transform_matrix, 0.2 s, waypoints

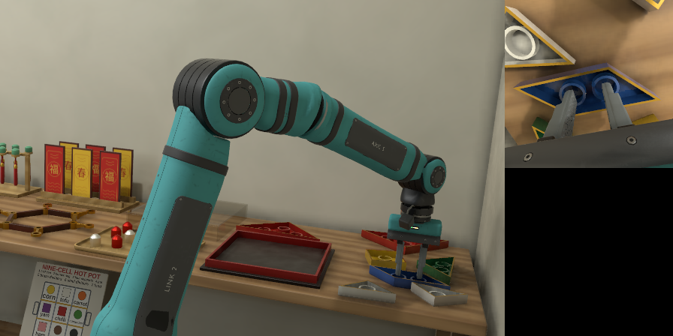R 716 -259 32, 0 0 -100, -29 96 0, 34. Camera -536 -620 468, 83 53 -18, 54 -84 7
matrix: -0.957 -0.292 -0.001 0.716 -0.292 0.957 0.002 -0.259 0.001 0.002 -1.000 0.032; gripper: 0.034

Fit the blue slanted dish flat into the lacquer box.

matrix: -0.956 -0.292 0.000 0.716 -0.292 0.956 0.002 -0.259 0.000 0.002 -1.000 0.018; gripper: 0.019
